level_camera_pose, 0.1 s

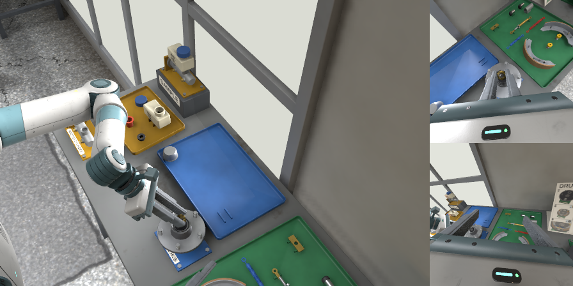R 46 779 289, 47 43 77, 71 35 -62, 128. L -81 988 574, 60 80 -3, -6 0 -100, 23. Camera 1130, 1 77 64, 100 -1 0
R512695322547543577571535438128 L480747393560580497494500400023

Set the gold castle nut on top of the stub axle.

L480749393560580496494500400000
